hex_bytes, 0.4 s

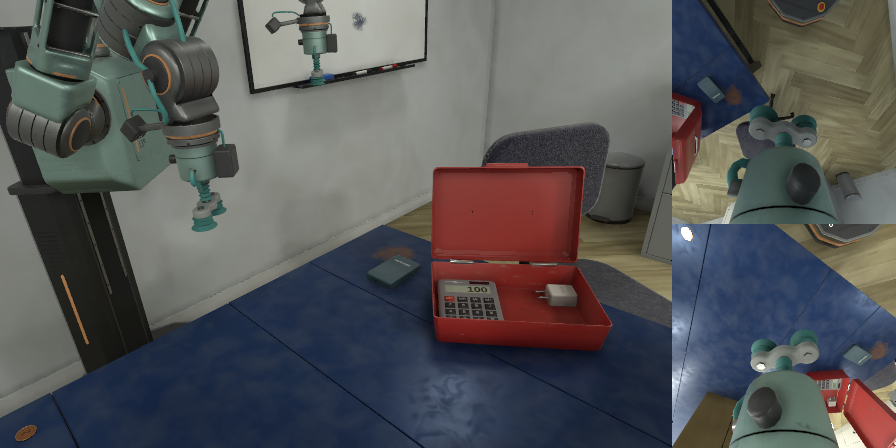R -185 241 551, 0 100 0, 3 0 100, 40. L -48 139 1034, 0 100 0, 3 0 100, 40. Camera 1228, -3 43 90, 100 6 0

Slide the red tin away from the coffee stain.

74D81F8448017DC8020007FA802805800800800000
